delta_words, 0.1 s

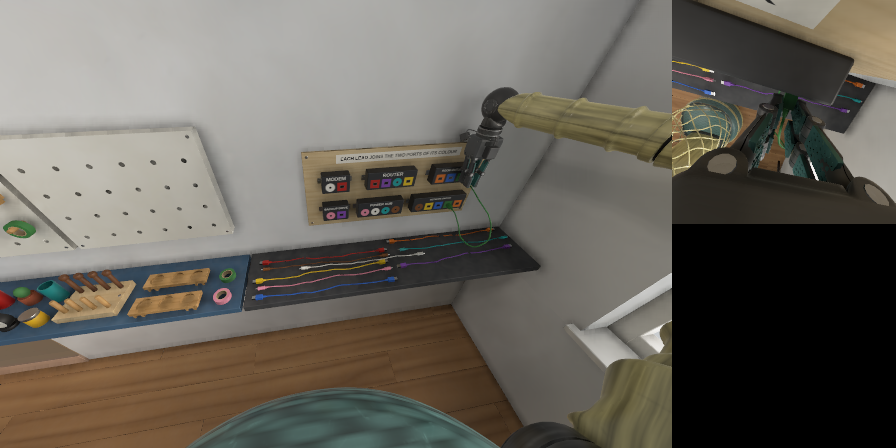R 456 382 686, 0 100 -1, 99 0 15, 14. Base. Camera 1433, 0 65 76, 100 0 0

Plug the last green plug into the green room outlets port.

R left 2 up 1 away 12 tipaway 1 close 14 B500500500
